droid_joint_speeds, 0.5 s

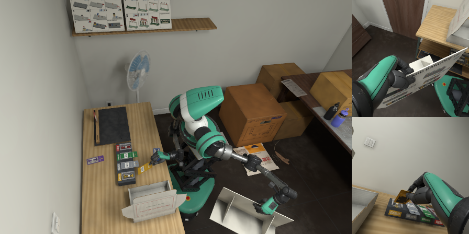R joints 13 5 -68 116 -86 -79 82, 415 58 150, 87 0 -49, 46 -30 83, 0, tips 15 43 124, 17 53 125, 7 44 69, -10 41 61, -22 40 55. L joints -60 33 111 82 102 -115 -14, -16 625 228, 3 -56 -83, -83 -47 28, 0, tips 16 -39 124, 23 -52 125, 4 -52 125, -12 -51 122, -27 -48 109. Torso joints 226. Base. Camera 771 893 1553, -37 -60 -71, -88 46 7

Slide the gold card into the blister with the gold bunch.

[0.07, 0.03, 0.04, -0.10, 0.07, 0.02, 0.08, 1.00, 0.000, 0.000, 0.000, 0.000, 0.000, 0.000, 0.000, 0.000, 0.000, 0.000, 0.000, 0.000, 0.000, 0.000, 0.000, 0.00, 0.00, 0.00, 0.00, 0.00, 0.00, 0.00, 1.00, 0.000, 0.000, 0.000, 0.000, 0.000, 0.000, 0.000, 0.000, 0.000, 0.000, 0.000, 0.000, 0.002, 0.001, -0.001, 0.000, 0.000, 0.000, 0.000]
